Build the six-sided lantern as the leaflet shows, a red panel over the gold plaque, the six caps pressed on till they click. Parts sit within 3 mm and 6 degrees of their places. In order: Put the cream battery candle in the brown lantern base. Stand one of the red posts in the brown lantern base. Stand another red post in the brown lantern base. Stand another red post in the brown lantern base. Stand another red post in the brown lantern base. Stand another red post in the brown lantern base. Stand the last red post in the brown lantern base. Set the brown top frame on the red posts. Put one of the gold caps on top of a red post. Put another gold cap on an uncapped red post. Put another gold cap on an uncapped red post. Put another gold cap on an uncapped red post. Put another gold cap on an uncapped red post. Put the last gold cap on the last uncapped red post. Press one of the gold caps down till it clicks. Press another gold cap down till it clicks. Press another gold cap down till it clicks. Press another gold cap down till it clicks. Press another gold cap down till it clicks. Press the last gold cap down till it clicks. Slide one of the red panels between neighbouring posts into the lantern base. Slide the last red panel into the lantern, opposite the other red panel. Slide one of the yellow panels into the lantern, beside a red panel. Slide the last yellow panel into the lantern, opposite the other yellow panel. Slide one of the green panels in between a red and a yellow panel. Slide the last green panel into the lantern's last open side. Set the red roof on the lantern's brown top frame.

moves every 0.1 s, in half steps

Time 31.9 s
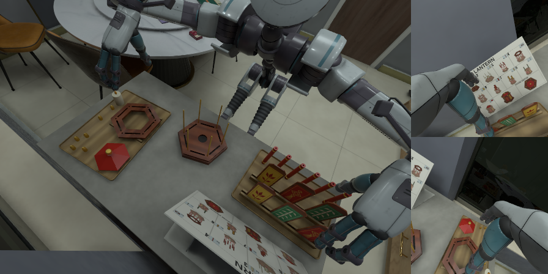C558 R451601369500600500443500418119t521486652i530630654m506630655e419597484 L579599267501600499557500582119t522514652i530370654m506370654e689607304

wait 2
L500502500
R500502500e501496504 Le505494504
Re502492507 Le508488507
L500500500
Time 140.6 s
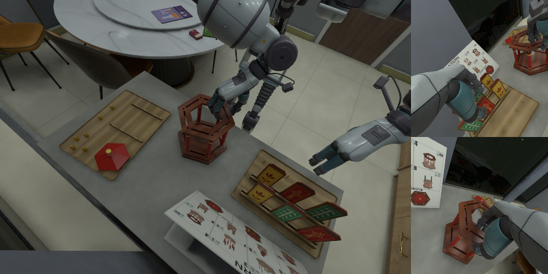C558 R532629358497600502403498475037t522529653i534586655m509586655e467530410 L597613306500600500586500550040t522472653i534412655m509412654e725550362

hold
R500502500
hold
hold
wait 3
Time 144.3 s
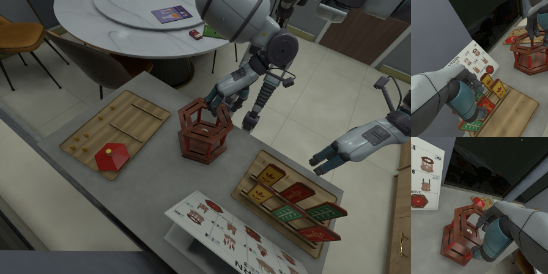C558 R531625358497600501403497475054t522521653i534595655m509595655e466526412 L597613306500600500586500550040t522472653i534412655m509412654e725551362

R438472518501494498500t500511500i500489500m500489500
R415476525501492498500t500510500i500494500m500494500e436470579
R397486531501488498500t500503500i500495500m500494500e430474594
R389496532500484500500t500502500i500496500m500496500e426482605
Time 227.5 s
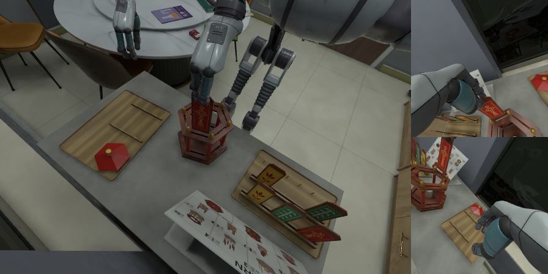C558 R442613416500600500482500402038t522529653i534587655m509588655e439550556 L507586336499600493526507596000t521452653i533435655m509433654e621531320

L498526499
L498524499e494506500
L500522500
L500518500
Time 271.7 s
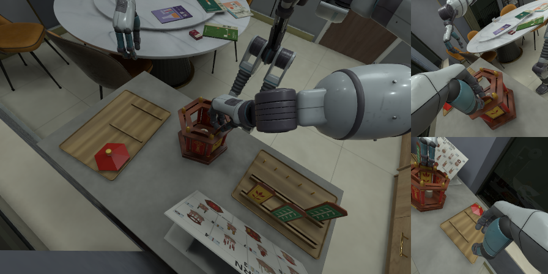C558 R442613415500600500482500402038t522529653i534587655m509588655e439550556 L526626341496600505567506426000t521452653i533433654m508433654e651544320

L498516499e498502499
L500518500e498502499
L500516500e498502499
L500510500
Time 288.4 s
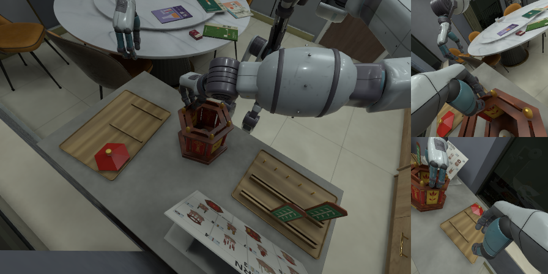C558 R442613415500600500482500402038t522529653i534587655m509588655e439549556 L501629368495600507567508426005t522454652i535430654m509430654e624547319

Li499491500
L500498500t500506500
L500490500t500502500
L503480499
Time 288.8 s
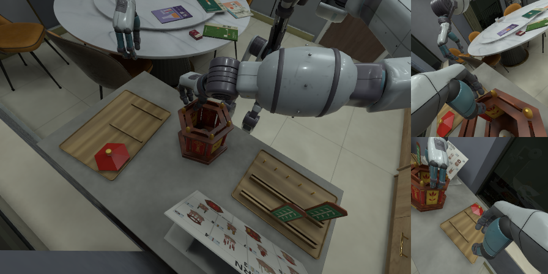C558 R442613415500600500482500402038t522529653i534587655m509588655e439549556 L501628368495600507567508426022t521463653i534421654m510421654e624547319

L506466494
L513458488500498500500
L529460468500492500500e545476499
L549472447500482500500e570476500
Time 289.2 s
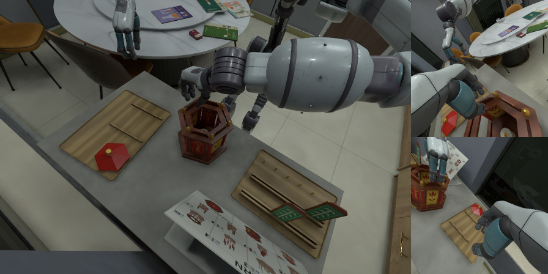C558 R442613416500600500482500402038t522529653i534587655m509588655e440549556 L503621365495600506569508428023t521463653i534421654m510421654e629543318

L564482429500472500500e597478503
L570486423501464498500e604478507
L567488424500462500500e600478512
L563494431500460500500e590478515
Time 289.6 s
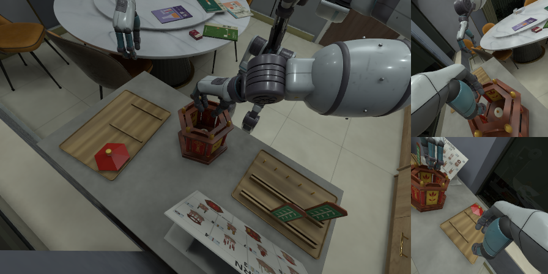C558 R442613415500600500482500402038t522529653i534587655m509588655e439549556 L516618350494600505583508445023t521463653i534421654m510421654e648539320

L556496437500460500500e583480517
L551496440500460500500e574480518
L552500444500462500500e572484519
L552498444500462500500e565482521
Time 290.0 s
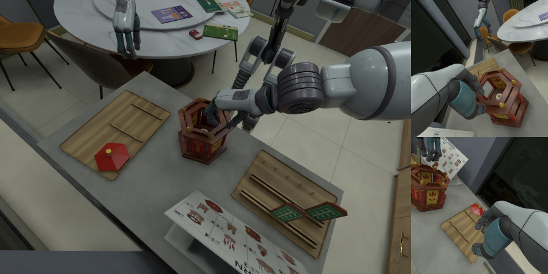C558 R442613416500600500482500402038t522529653i534587655m509588655e439550556 L526617339493600504594508467023t521463653i534421654m510421654e664535323

L549498445498460499500
L547500445499460497500
L548502449499462497500
L547500447500462500500
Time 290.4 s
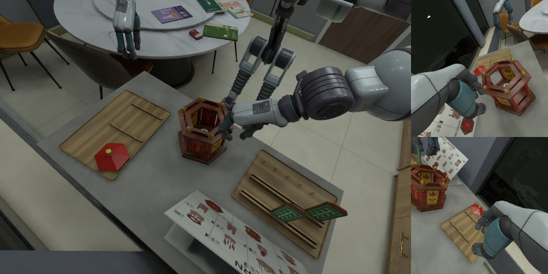C558 R442613416500600500482500402038t522529653i534587655m509588655e440549556 L537617327493600502600507497023t521463653i534421654m510421654e676533328

L548502449500460500500
L549502447498460499500e546500521
L549504447498460499500
L547504447498462499500
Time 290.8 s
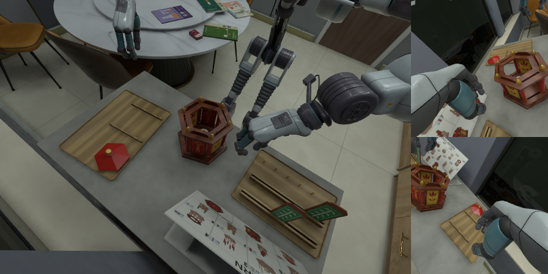C558 R442613416500600500482500402038t522529653i534587655m509588655e439550556 L546618316492600499597508524023t521463653i534421654m510421654e685534332

L549506447499462497500
L549506445499460497500
L550506444498460499500e532510518
L553506440498460499500
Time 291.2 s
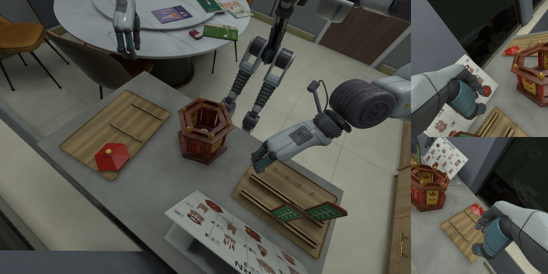C558 R442613416500600500482500402038t522529653i534587655m509588655e439549556 L556619305493600497587507549023t521463653i534421654m510421654e693537336

L556506437498462499500
L562516435501460498500
L565514426498462499500
L568516422498464499500e524512515
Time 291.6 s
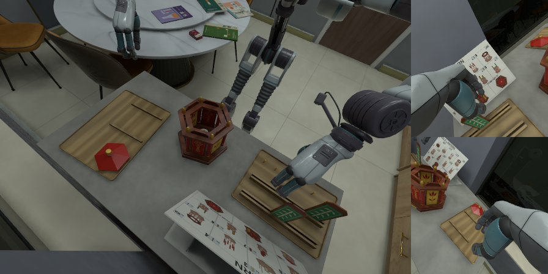C558 R442613416500600500482500402038t522529653i534587655m509588655e440548556 L568621292494600496570507571023t521463653i534421654m510421654e699540339

L564520427498472499500e517508511
Re500506500 L555522437499482497500
L539520457499492497500e509510505
Re500488500 L521506471
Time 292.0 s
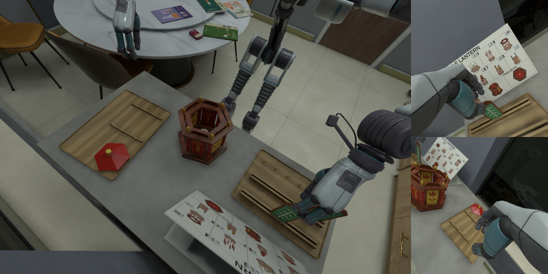C558 R442612415500600499482499402038t522529653i534587655m509588655e440550556 L579623279495600494559508580023t521463653i534421654m510421654e702541341

L513520492e502514501
hold
hold
hold
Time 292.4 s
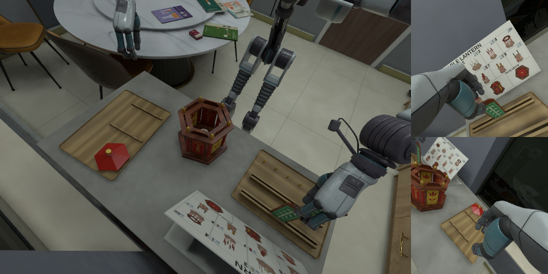C558 R442613415500600500482500402038t522529653i534587655m509588655e439550556 L581626278496600494559507580023t521463653i534421654m510421654e703542342

hold
hold
hold
L500506500t500496500i500503500m500503500
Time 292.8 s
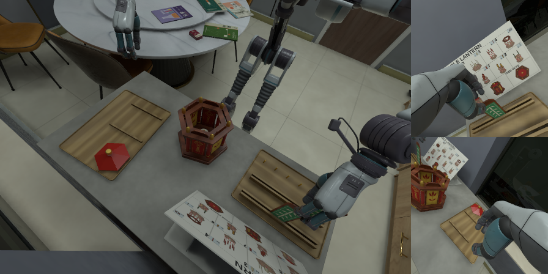C558 R442613415500600500482500402038t522529653i534587655m509588655e439550556 L581626278496600494559507580022t521463653i534421654m510421654e703542342

L498514499t500495500i500504500m500505500
L498524499t500495500
L498530499t500495500i500504500m500505500
L500528500t500496500i500504500m500505500
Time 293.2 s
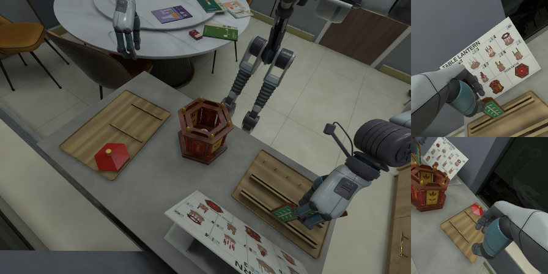C558 R442613416500600500482500402038t522529653i534587655m509588655e439550556 L580631278496600494559507580011t521457653i534425654m510426654e702543341

L500520500t500496500i500504500m500505500
L500510500t500496500i500504500m500505500
Lt500496500i500504500m500505500
Lt500496500i500505500m500505500
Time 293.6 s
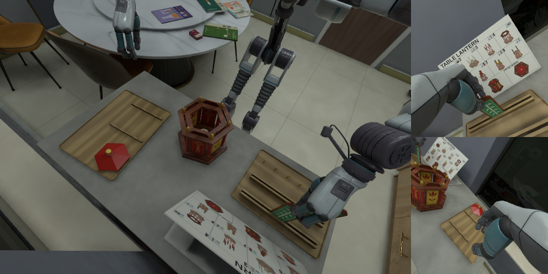C558 R442613416500600500482500402038t522529653i534587655m509588655e439550556 L580633278496600494559507580003t521454654i534430655m510432655e701544340

Lt500501500i500505500m499500500
Li500505500
Lt501489496i499503498m499506497
Lt502478493i498506497m499511496
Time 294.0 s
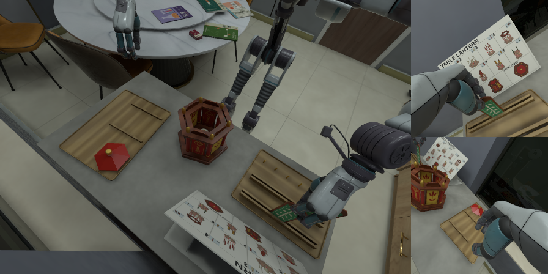C558 R442613416500600500482500402038t522529653i534587655m509588655e439550556 L580633278496600494559507580000t521454653i534433654m509433654e701544340

L500494500t503471489i497509495m499514494
L500482500
L497464503t503475490i498511495m499513493
L495446507
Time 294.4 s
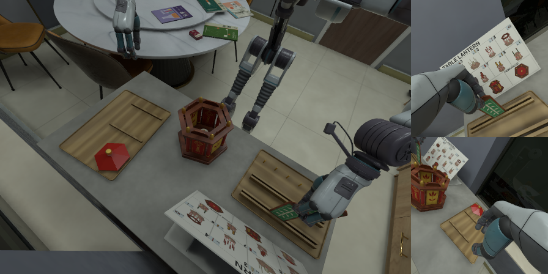C558 R442613415500600500482500402038t522529653i534587655m509588655e439550556 L580628278496600494560507580000t522452653i533433654m510433655e702544341

L487430523502502501500e508482507
L476424544502508501500e506478506
L460424564500514500500e503478503
Re500494500 L453430577500520500500e497480501
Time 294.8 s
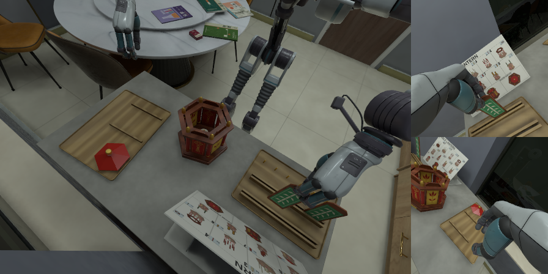C558 R442613416500600500482500402038t522529653i534587655m509588655e439550556 L575614287495600494564508576000t522452653i534432654m510433655e704540342

L449436584500522500500
L448440586500524500500
L449448588503526499500
L445446589503530499500e481474487
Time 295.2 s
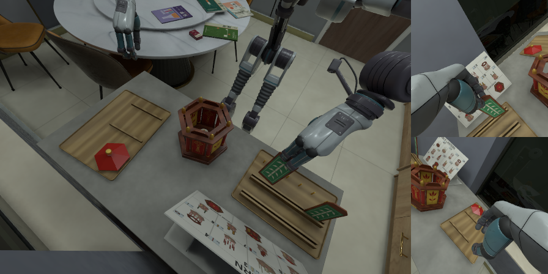C558 R442613415500600500482500402038t522529653i534587655m509588655e439549556 L564602304495600495576507564000t522452653i534432654m510433655e702537342

L444446591502530501500e474470489
L444452592500530500500e469464487
L444452592500530500500
L443456594502530501500
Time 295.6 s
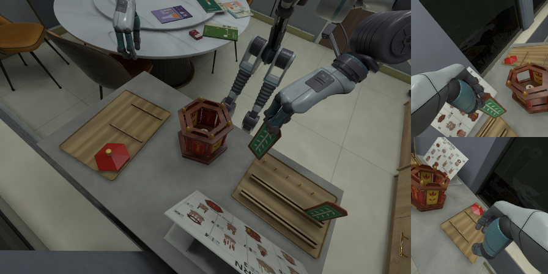C558 R442613416500600500482500402038t522529653i534587655m509588655e439549556 L553592323494600496588507547000t522452653i534432654m510433655e696530339

L443458594502528501500
L443462594502526501500e450462480
L440466595502524501500e442456479
L440470597502522501500e431454480
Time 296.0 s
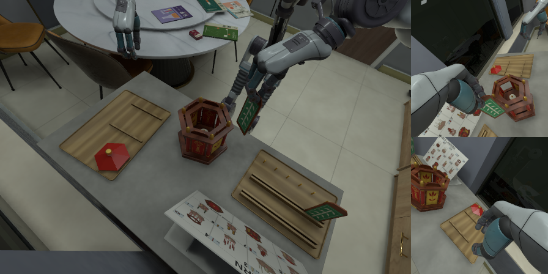C558 R442613415500600500482500402038t522529653i534587655m509588655e439549556 L542585342493600497595507531000t522452653i534432654m510433655e686522335

L443480594503518499500i498511496m497514493e429458479
L451488582500512500500
L463500563500508500500
L477508541
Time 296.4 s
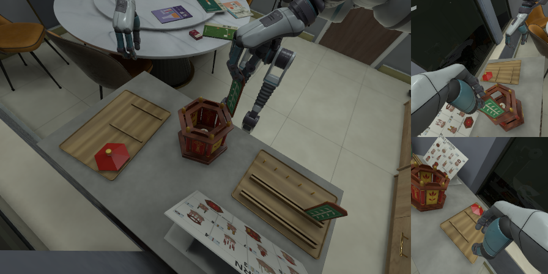C558 R442613416500600500482500402038t522529653i534587655m509588655e439549556 L533583357494600498597506523000t522452653i534432654m508434655e673515331

L487510519
L495506507
hold
hold
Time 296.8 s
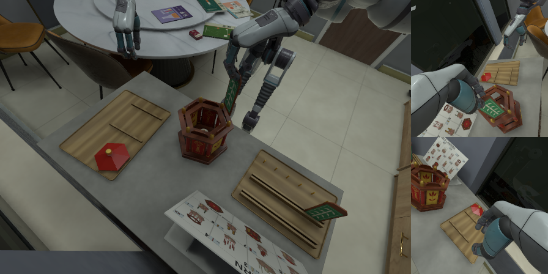C558 R442613415500600500482500402038t522529653i534587655m509588655e439549556 L532584359494600498597507523000t522452653i534432654m508434655e670515330

hold
hold
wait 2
L501506498
L499512497500504500500
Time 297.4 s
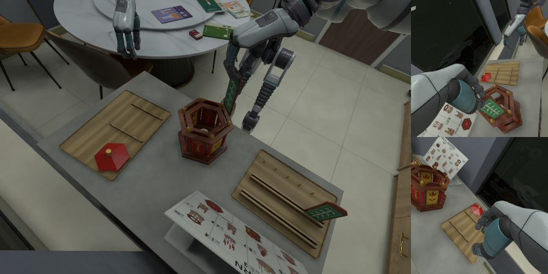C558 R442613415500600500482500402038t522529653i534587655m509588655e439549556 L532584359493600498597507523000t522452653i534432654m508434655e670516330

L497516497500506500500
L498518495500506500500
L498520495500506500500
L498520495
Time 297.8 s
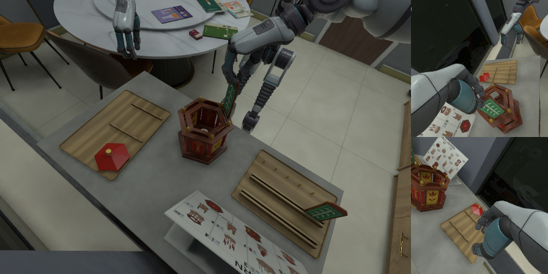C558 R442613415500600500482500402038t522529653i534587655m509588655e439549556 L531588358494600498598507518000t522452653i534432654m508434655e670518329

L499516497e496502499
L500514500
L500516500
L500518500
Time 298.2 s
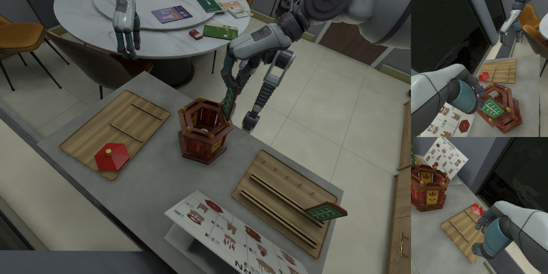C558 R442613416500600500482500402038t522529653i534587655m509588655e439549556 L531592358494600498598507518000t522452653i534432654m508434655e669519328

L500514500
hold
hold
L500498500500502500500
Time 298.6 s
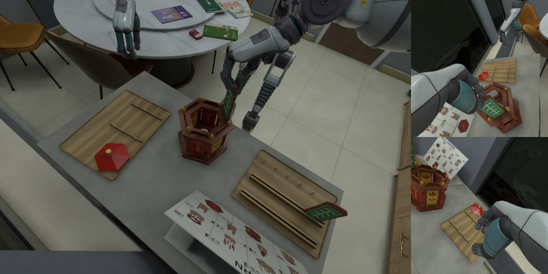C558 R442613415500600500482500402038t522529653i534587655m509588655e439549556 L531593358493600498598507518000t522452653i534432654m508434655e669520328

hold
hold
hold
L500510500
L499522502
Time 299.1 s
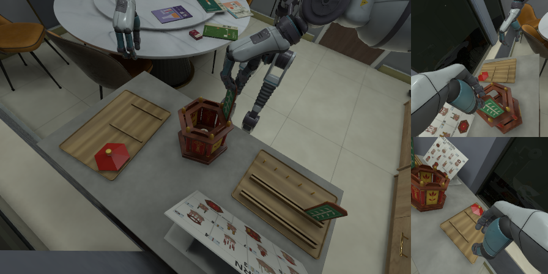C558 R442613415500600500482500402038t522529653i534587655m509588655e439549556 L531593358493600498598507517000t522452653i534432654m508434655e669520328

L501542504498502499500
L499556504e486522491
L499574502e485530488
L500584500e483542488
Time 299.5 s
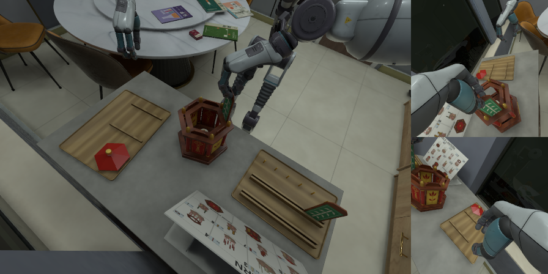C558 R442613415500600500482500402038t522529653i534587655m509588655e439549556 L531603358494600498598507516000t522452653i534432654m508434655e666524326

L503586499t501476490i497512495e488550487
L501576498497500501500e487546489
L500556500e493534491
L499534502e493522495
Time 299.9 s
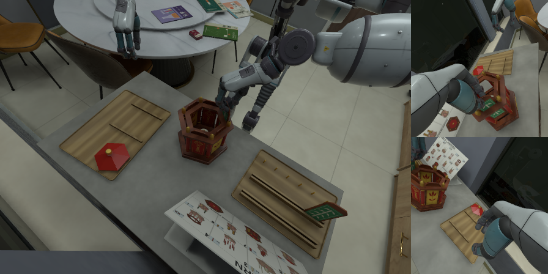C558 R442613415500600500482500402038t522529653i534587655m509588655e439549556 L531618358493600497598507516000t521452653i534433654m508434655e664533324

L502518501
hold
L500500500
hold
hold
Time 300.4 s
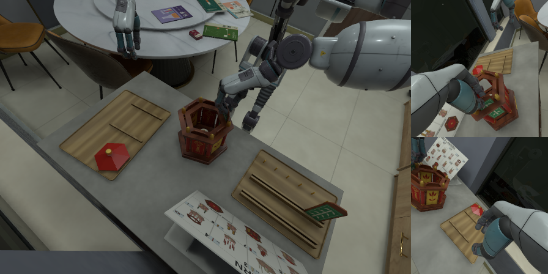C558 R442613416500600500482500402038t522529653i534587655m509588655e439549556 L531621358493600497598507516000t521452653i534433654m508434655e664535323

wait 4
L500504500
L500510500500498500500
L500516500
L500516500500498500500
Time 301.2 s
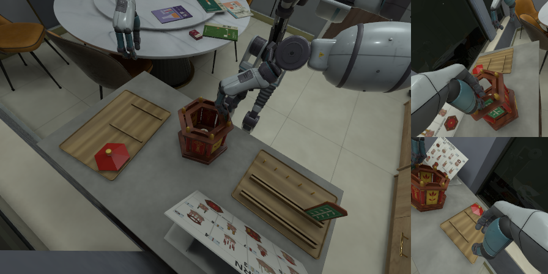C558 R442613416500600500482500402038t522529653i534587655m509588655e439549556 L531622358493600497598507517000t521452653i534433654m508434655e663536323

L500516500
L500514500500498500500
L502516501
L502516501
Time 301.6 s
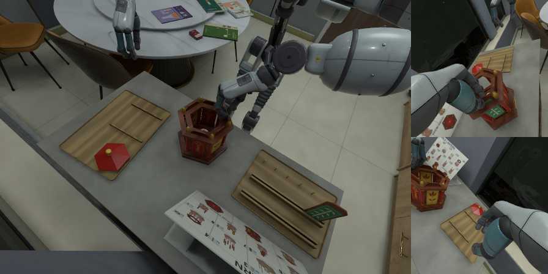C558 R442613415500600500482500402038t522529653i534587655m509588655e439549556 L531626359493600497598507518000t521452653i534433654m508434655e663538323

L500516500
L500514500
L500510500
hold
